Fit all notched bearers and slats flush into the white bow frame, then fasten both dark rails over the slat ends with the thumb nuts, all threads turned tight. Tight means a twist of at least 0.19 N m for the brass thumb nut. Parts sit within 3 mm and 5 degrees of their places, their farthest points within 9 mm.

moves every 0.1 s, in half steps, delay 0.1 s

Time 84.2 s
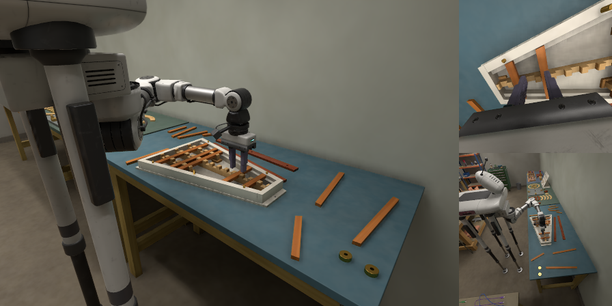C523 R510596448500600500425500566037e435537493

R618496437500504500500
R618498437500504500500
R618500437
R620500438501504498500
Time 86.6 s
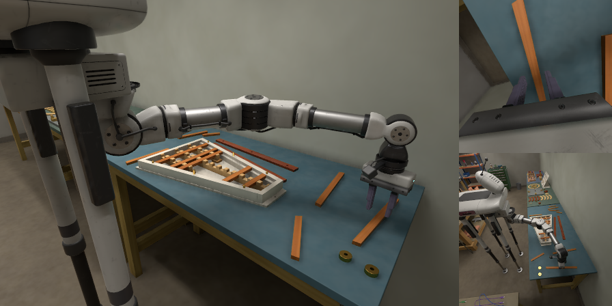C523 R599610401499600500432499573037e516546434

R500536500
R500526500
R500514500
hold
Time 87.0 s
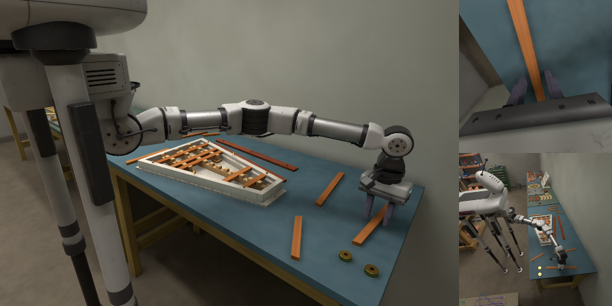C523 R599616401499600500432499573037e516549433

hold
R500498500500500500463
hold
hold
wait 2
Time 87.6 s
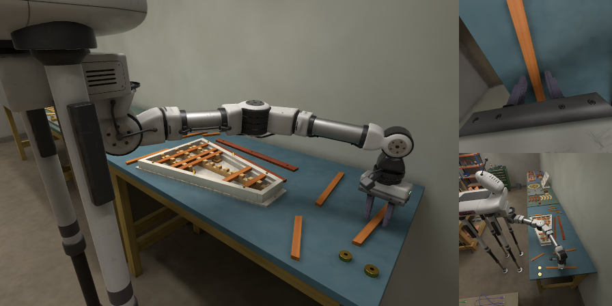C523 R599615401499600500432499573022e516549433

hold
hold
hold
R500480500
R498456499
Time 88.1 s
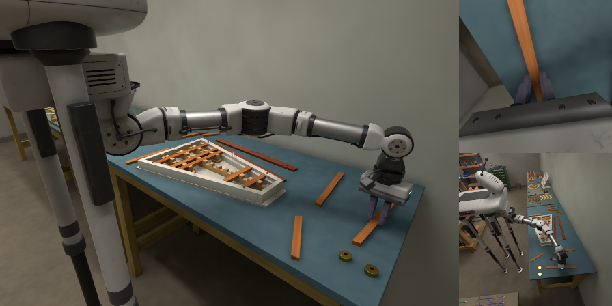C523 R599614401499600500432499573018e516548433

R497428501
R489412506
R460414527
R427432549
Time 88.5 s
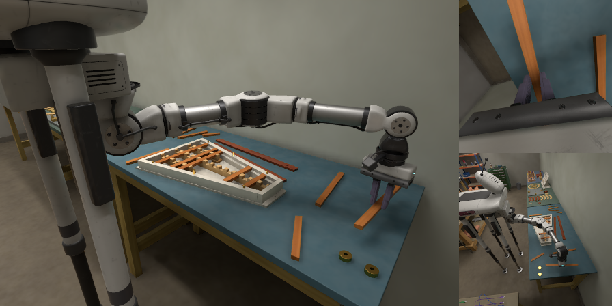C523 R596598403500600501432499573018e514540439

R403462570
R392484576500498500500
R388498578e409502616
R386502578499498502500e403504604
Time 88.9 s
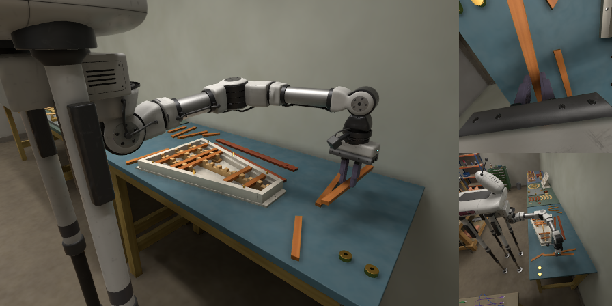C523 R575593417501600501431500573018e497536463

R386504578
R386502578499498502500
R386502578499498502500
R386502578499496502500
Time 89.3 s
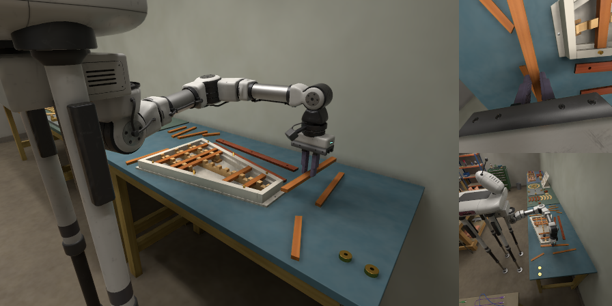C523 R552593433501600500430500572018e475536481

R386502578
R386502578
R388502578499498502500
R389502577
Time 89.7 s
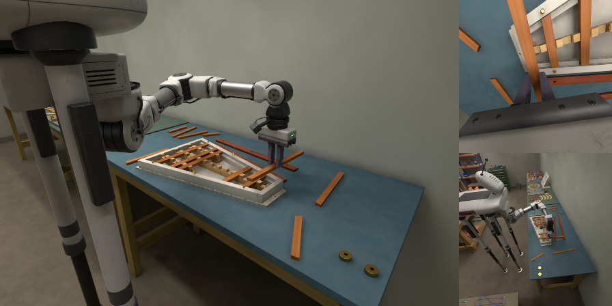C523 R529593449501600500429500571018e449536491

R387502576499496502500
R386502578
R386500578
R389500577502498501500
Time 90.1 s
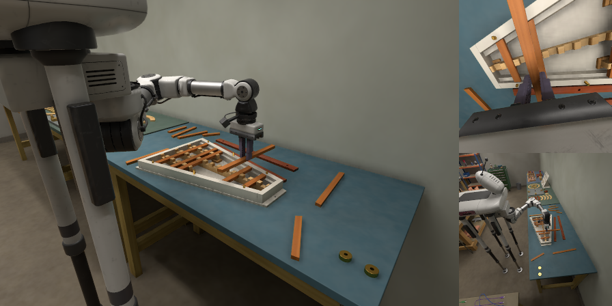C523 R506593464500600499428501569018e420537492

R387500576
R387500576500498500500
R387500576499496502500
R389500577e387518450
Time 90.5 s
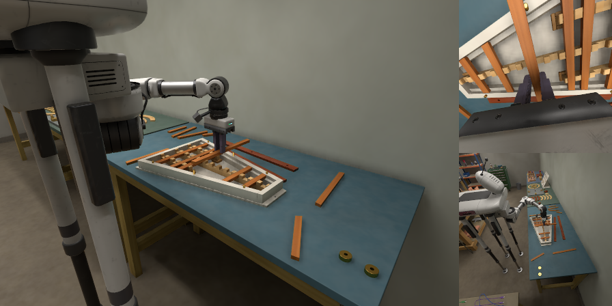C523 R483593479501600500427501568018e393539485

R389500577
R389500577500498500500
R390500575
R390500575
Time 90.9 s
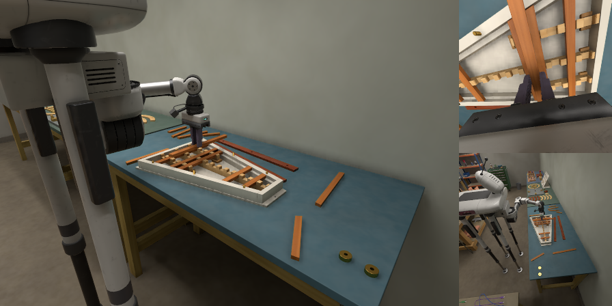C523 R460593495501600499426501567018e373543472

R398506570502498501500
R411516560
R434530543
R457538529
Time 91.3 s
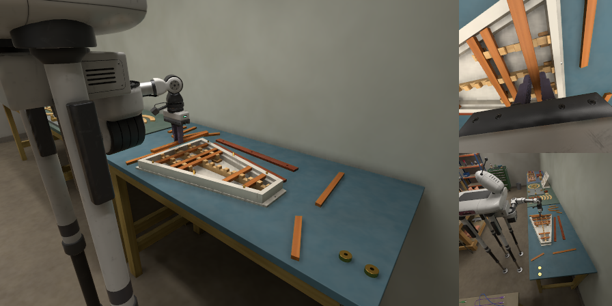C523 R442596507501600500425501566018e363545463

R480536516
R493528506
R500516500
hold
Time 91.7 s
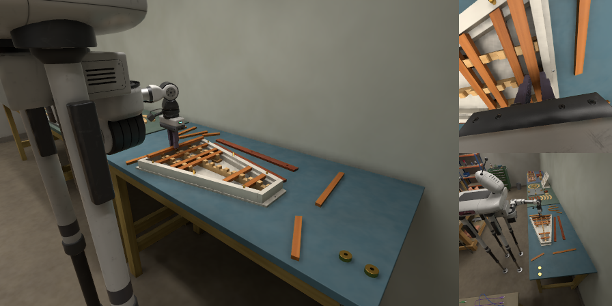C523 R439602509501600500425501566018e362548462

hold
hold
R500502500499498502500
R500506500
R500510500
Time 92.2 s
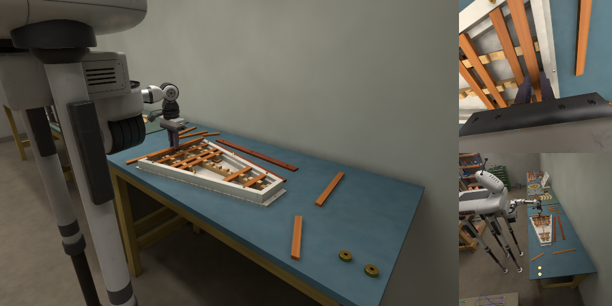C523 R440603509500600500425500566018e363548462

R500512500
R500512500
R500512500
R500510500
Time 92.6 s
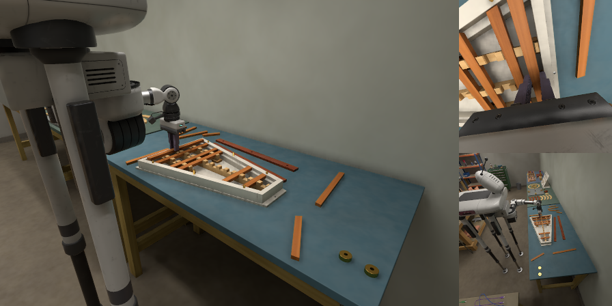C523 R439605509500600500425500566018e363549462

R500506500
hold
hold
R500500500498500499510
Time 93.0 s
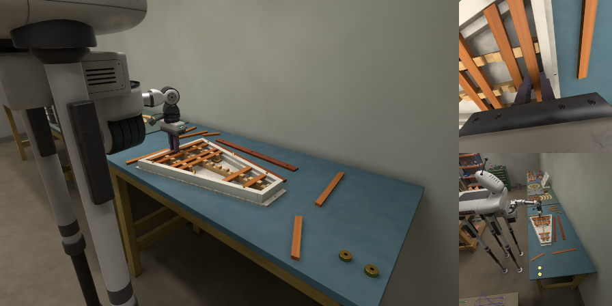C523 R440606509500600500425500566018e363549462

R500500500498500499506
R500500500500500500500
hold
hold
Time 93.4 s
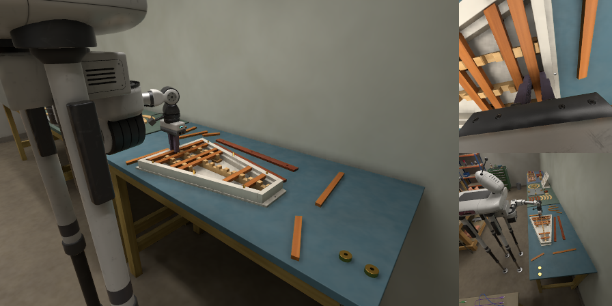C523 R440606509500600499425500566024e363550462

hold
hold
hold
R503476499500500500513
R511452494
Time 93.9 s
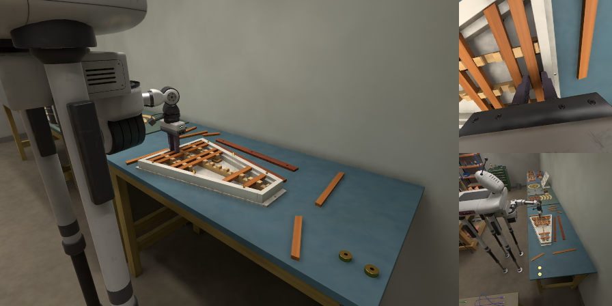C523 R440605509500600499425501566024e363549462

R542442479
R576452460e536478537
R603472446e555488554
R616490441500498500500
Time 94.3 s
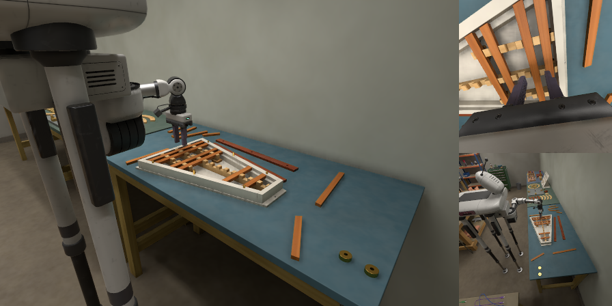C523 R453595502500600499425500566037e370544469

R622496439
R621504436
R623500437500498500500
R621500436
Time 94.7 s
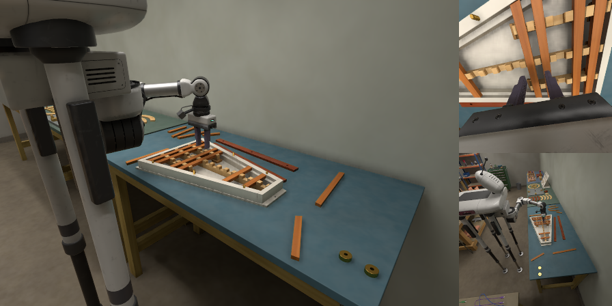C523 R478595489499600500424500565037e389542483

R621500436501498498500
R620500438499498497500
R622500439499496497500
R623500437
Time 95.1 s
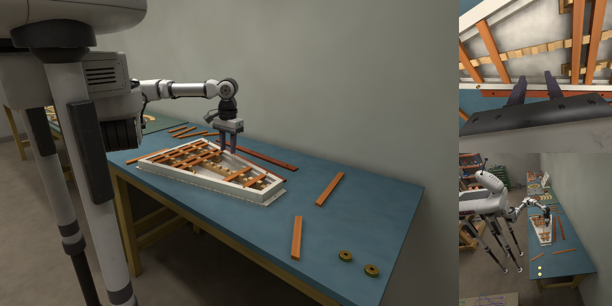C523 R503595477500600500422500563037e414540491

R621500436
R620498438500498500500e639500501
R620498438
R621498436501498498500
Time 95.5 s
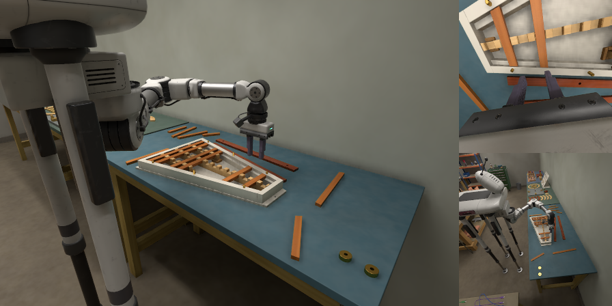C523 R527595464499600500422499562037e442539492

R621498436501498498500
R621500436
R620500438501498498500
R620502438
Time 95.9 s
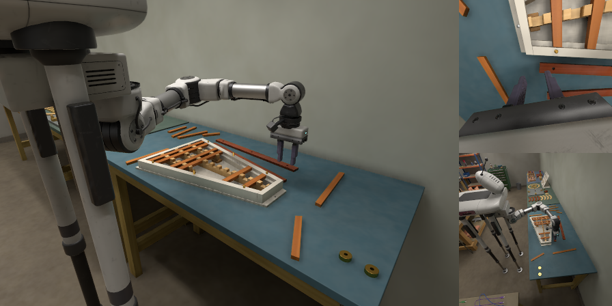C523 R552595451499600500421499561037e469538484

R615504440499498497500
R608512446
R585528458500498500500
R560544471
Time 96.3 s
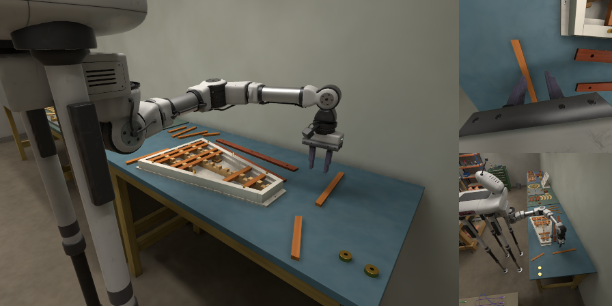C523 R574598440499600500420499560037e490540471

R531548487
R512542498
R501526503
hold
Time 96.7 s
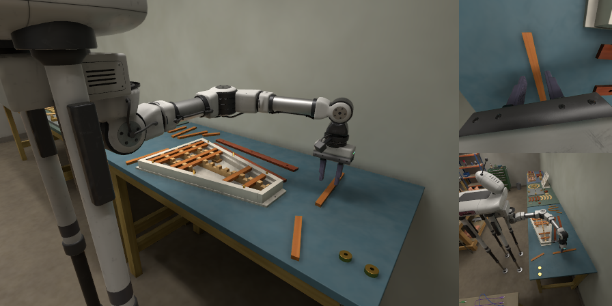C523 R578606438499600500420499560037e494544468

hold
hold
R498514499
R498528499
R499540502
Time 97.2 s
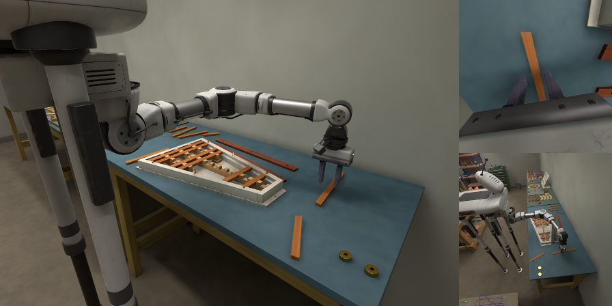C523 R578609438499600500420499560037e493545468

R499540502
R500536500499500497500
R501526498
R500514500
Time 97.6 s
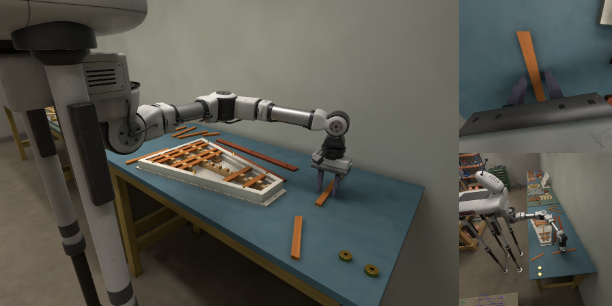C523 R578616438500600500420500560037e493549469

hold
R500500500
R500500500500500500463
hold
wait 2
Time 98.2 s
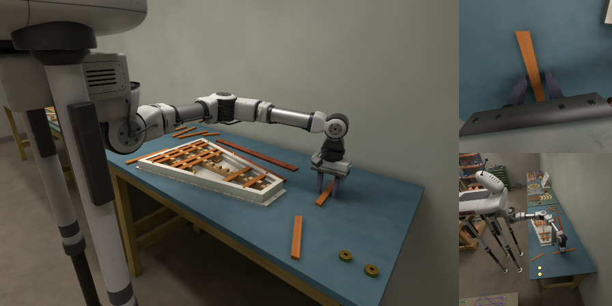C523 R578616438500600500420500560026e493549469

hold
hold
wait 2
R500480500
R500456500
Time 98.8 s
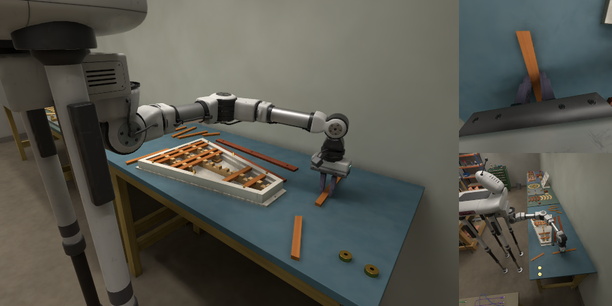C523 R578615438500600500420500560018e493549469

R497426501
R490410504500498500500
R461414525500482500500e463464530
R428434546499460502500e435470551
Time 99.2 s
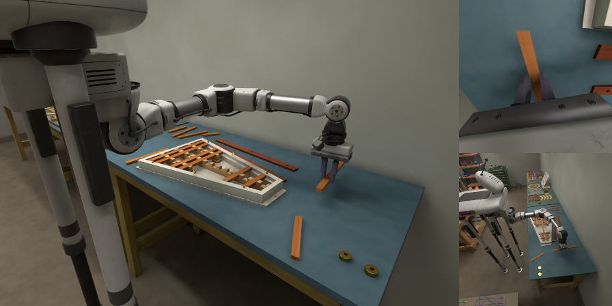C523 R575599440501600500417501556018e490541471

R410464559499442502500e415480562
R404484561500434500500
R404498561500430500500
R407502560499426502500
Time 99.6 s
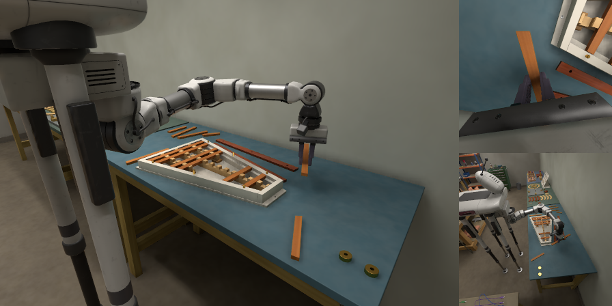C523 R556594452501600500401501515018e471537483

R410502559499424502500
R410502557500424500500
R411500556500426500500
R413500556499424502500
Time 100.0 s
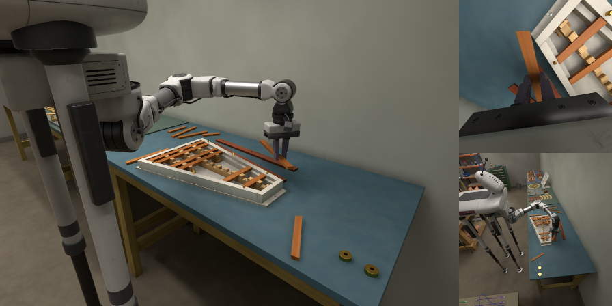C523 R537594463501600500407501462018e451536490

R414500555499424502500
R414500555500424500500
R414500555500424500500
R416500555500424500500
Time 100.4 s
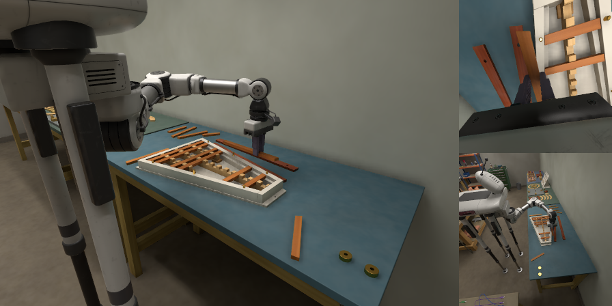C523 R519594475501600500440501420018e431534492

R416500555499424502500
R414500555499424502500
R413500556500424500500e411498484
R413500556502424501500
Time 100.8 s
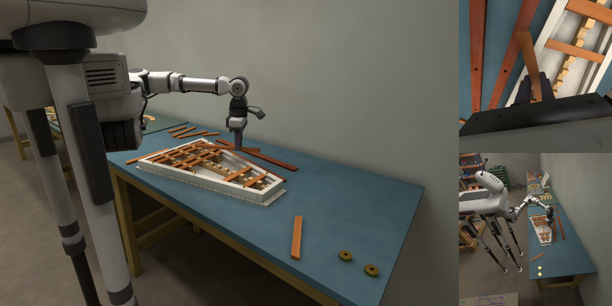C523 R502594486500600500490500400018e412532490

R410500557500424500500
R410500557499426502500
R408500558500428500500
R408502558500430500500
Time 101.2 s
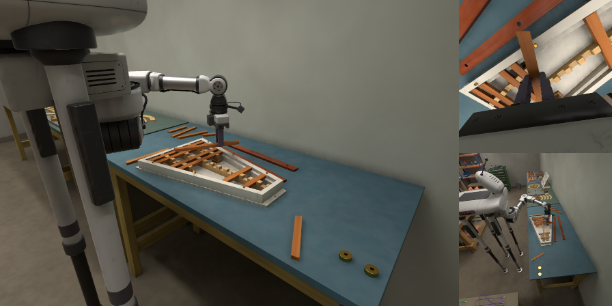C523 R483594497500600500542500409018e394531484

R410508557500438500500
R419516552499446502500
R438528539501464503500
R459538526502482501500
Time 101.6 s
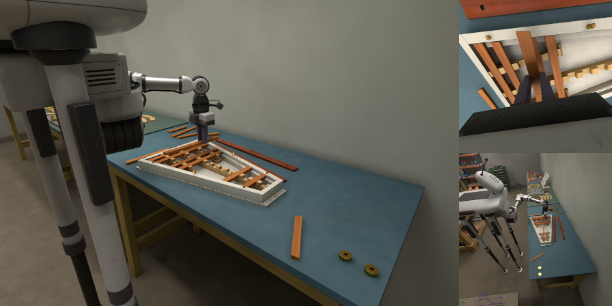C523 R467597508500600500573500432018e383531478

R479538513500494500500
R493528506
R500516500
hold
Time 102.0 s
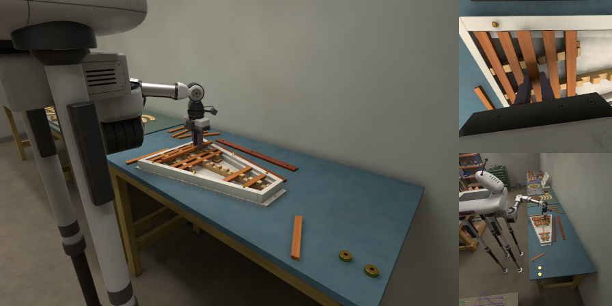C523 R464603509499600500575500434018e381534477

R500500500
hold
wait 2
R501502498
R501506498
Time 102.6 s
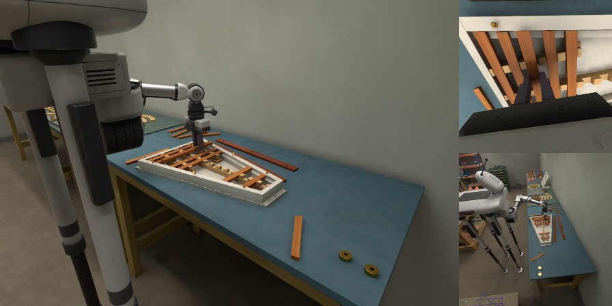C523 R464603509500600500575500434018e381534477

R500510500
R500514500
R500516500
R500516500
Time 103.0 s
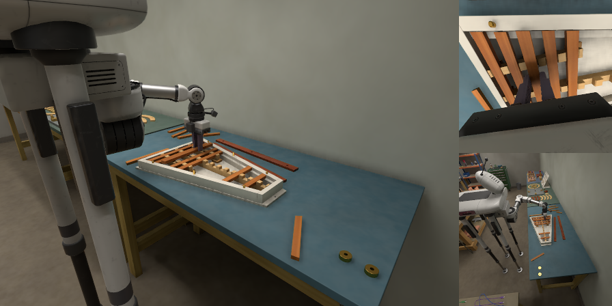C523 R464606509500600500575500434018e381536477

R500514500
R500510500
R500506500
hold
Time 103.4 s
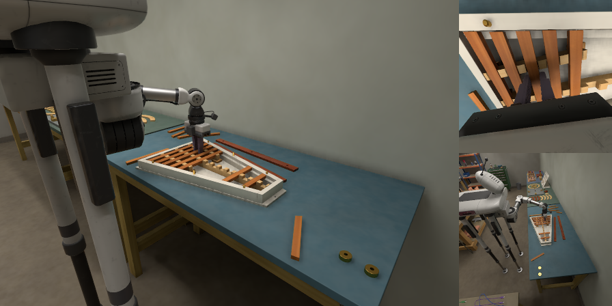C523 R464608509500600500575500434018e381537478

hold
hold
R500500500500500500510
R500500500500500500506
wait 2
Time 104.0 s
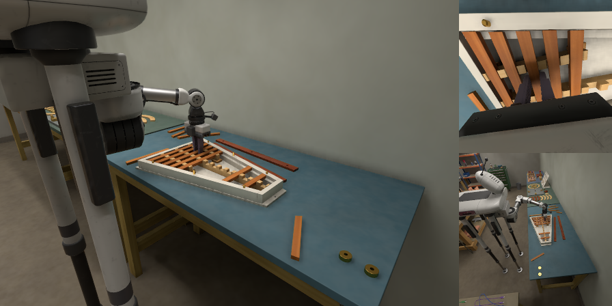C523 R464609509499600500575500434025e381537478

hold
hold
hold
hold
R498476499
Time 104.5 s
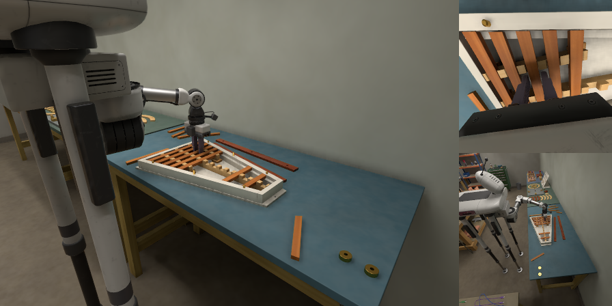C523 R464609509499600500575500434024e381537478

R493452501500500500513
R466436509e476476479
R434440517
R402458526500502500500
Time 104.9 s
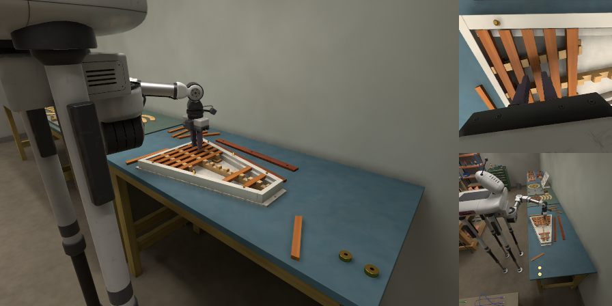C523 R460599510499600500575500434024e376532473

R385478529
R376494532500504500500
R375500534
R379506533500504500500
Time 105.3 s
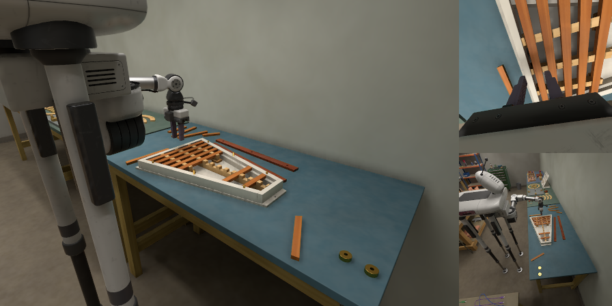C523 R437595516500600500573500432037e363532461

R390514529
R414530522500502500500
R441544516
R470546509
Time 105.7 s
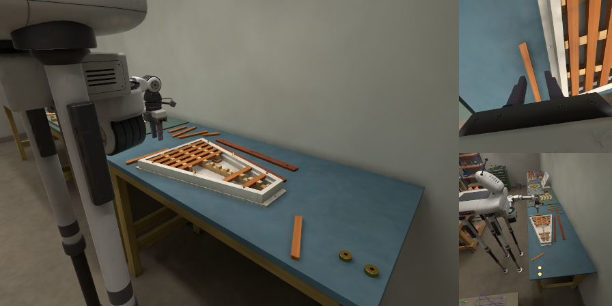C523 R416599522501600500572499431037e357536453

R490538502
R500524500
hold
hold
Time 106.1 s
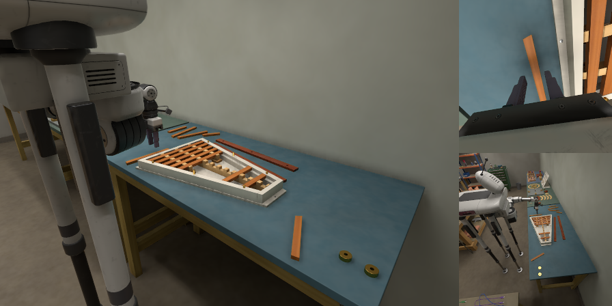C523 R414606522500600500572500431037e356538453

hold
R501514498
R501528498
R501540498
R502540501
